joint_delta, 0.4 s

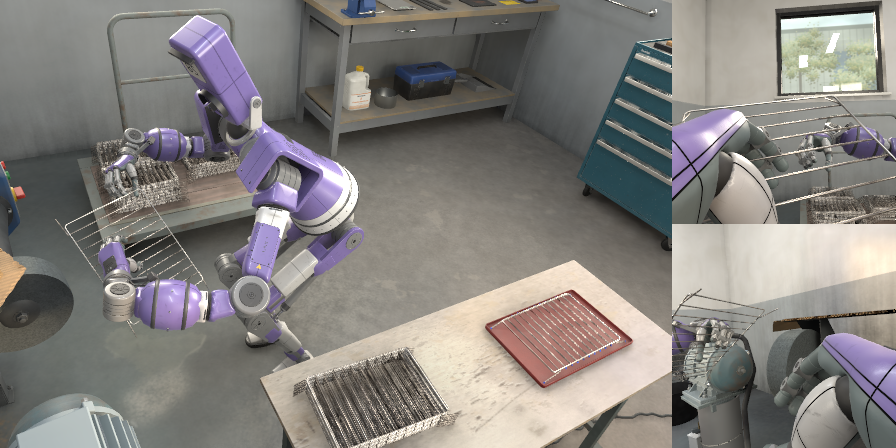R joints 28 41 18 111 114 -70 -26, 429 -217 755, -7 79 -61, 78 43 46, 36, tips 15 21 124, 21 72 126, 4 72 125, -12 73 122. L joints 74 44 -30 85 -46 81 134, 482 123 794, -43 -69 -59, -35 73 -59, 52, tips 15 -13 124, 21 -85 124, 4 -74 123, -12 -76 120. Torso joints 218. Base. Camera 574 1259 1738, -42 -68 -60, -88 46 10

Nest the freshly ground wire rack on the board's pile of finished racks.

R499500500501500500500501t500500500m500500500r500501500 L500501500501500500500485t504465493i499528496m500502500r499503500 B494512559
